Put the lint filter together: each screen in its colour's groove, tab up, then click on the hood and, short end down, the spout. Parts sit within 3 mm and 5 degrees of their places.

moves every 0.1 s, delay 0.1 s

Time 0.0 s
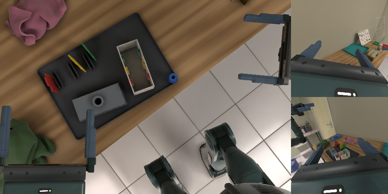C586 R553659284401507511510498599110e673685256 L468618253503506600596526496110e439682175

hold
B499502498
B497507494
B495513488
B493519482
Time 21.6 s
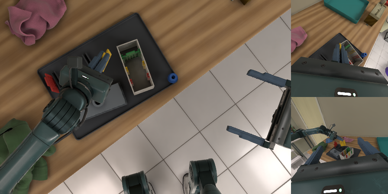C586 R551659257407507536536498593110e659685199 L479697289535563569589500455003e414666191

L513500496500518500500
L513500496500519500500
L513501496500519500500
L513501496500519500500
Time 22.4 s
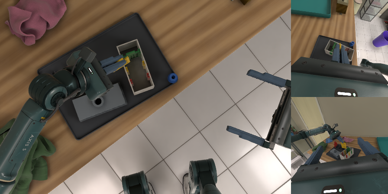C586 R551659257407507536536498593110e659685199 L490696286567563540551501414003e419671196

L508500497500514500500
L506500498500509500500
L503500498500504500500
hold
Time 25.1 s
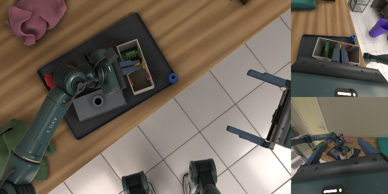C586 R551659257407507536536498593110e659685199 L500718287572564527535501406003e428683203

hold
hold
hold
hold
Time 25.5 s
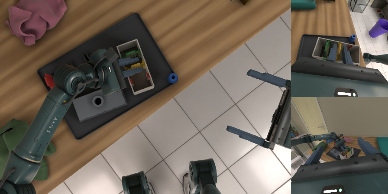C586 R551659257407507536536498593110e659685199 L500718287572564527535501406018e428683203

hold
hold
L498495499
L496488498
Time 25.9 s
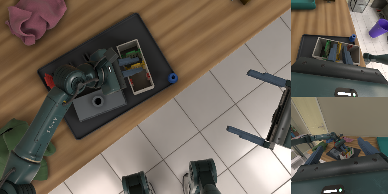C586 R551659257407507536536498593110e659685199 L500718287572564527535501406018e428683203

L492479497500499500500
L488474496500497500500
L483480496500491500500
L480491495499485500500e479487480
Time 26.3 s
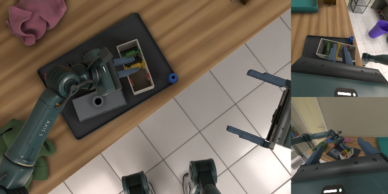C586 R551659257407507536536498593110e659685199 L496710285571564529537501407018e425679201

L478498495499482500500
L478500495500481500500
L479501495500482500500
L479501495500482500500
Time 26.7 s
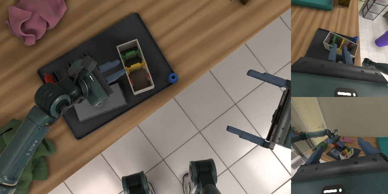C586 R551659257407507536536498593110e659685199 L487708283561564546560501420018e416674192

L478501495499481500500
L477501495499481500500
L477501495500482500500
L477502495500482500500
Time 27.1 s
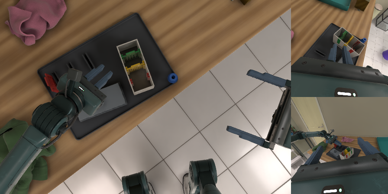C586 R551659257407507536536498593110e659685199 L477708281546564561580501440018e411671184

L477502494499481500500
L477502494499481500500
L477501495500481500500
L477501494500481500500
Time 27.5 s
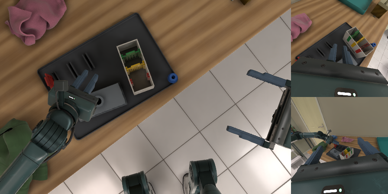C586 R551659257407507536536498593110e659684199 L466709278527564571593500464018e408671177

L477501493500482500500
L476501493500481500500
L477501493499481500500e498499496
L477501493499481500500e499499498
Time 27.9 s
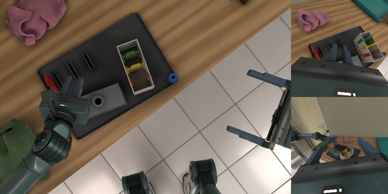C586 R551659257407507536536498593110e659684199 L456710275506564576600500492018e406672173

L477501493500482500500e499499498
L476502492500482500500e500500499
L477501492500482500500
L479501493499483500500
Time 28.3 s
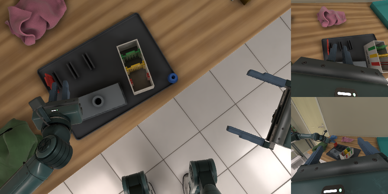C586 R551659257407507536536498593110e659685199 L446710272485565575598500520018e406672172

L484501494499487500500
L490501496500492500500
L495501498500496500500
hold
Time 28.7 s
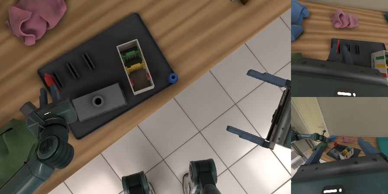C586 R551659257407507536536498593110e659684199 L439710269470565570592500539018e406672173

hold
hold
L499503502
L498507505
L496512509
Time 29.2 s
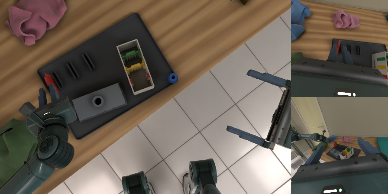C586 R551659257407507536536498593110e659684199 L438711269470565570592500540018e406673173

L495515513
L495515513500500501500
L495514511
L497510508
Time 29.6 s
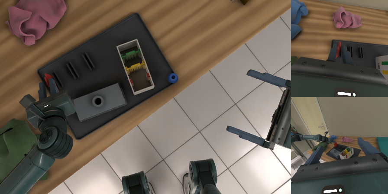C586 R551659257407507536536498593110e659684199 L436717274469565569591500540018e408675176

L498506505
L499503502
hold
hold
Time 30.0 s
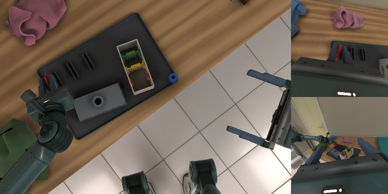C586 R551659257407507536536498593110e659684199 L435720277469565569591501540018e409676177

L500500500500500500482
hold
hold
hold
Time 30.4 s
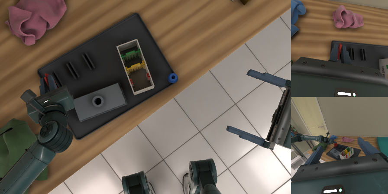C586 R551659257407507536536498593110e659684199 L435720277469565569591501540007e409677177

hold
hold
hold
hold
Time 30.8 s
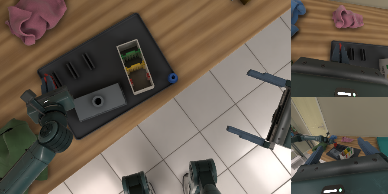C586 R551659257407507536536498593110e659685199 L435720277469565569591501540003e409677177

hold
L500495500
L500489500
L500479500
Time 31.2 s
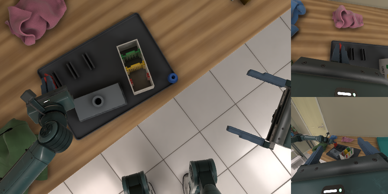C586 R551659257407507536536498593110e659685199 L435720277469565569591501540003e409676177

L501470501500501500500
L506464501500506500500
L513464501500510500500e496483497
L519472501500514500500
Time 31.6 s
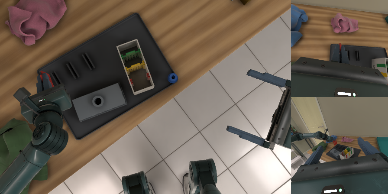C586 R551659257407507536536498593110e659685199 L436707277472565571593500537003e408672176

L522482502500516500500
L522489502500517500500
L524493501500518500500
L524497501500518499500
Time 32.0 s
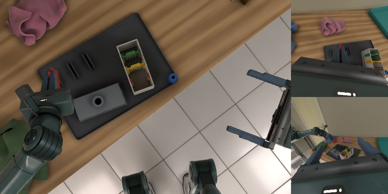C586 R551659257407507536536498593110e659685199 L445698278489565575599501514003e407668175

L524499501500518499500
L524500501500517500500
L524500501501518500500
L524500500500518500500
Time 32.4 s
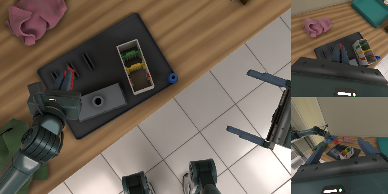C586 R551659257407507536536498593110e659685199 L456697278510565575599501487003e407668175

L524500499500518500500
L524499499500518500500
L523500500500518500500
L524500500500518500500
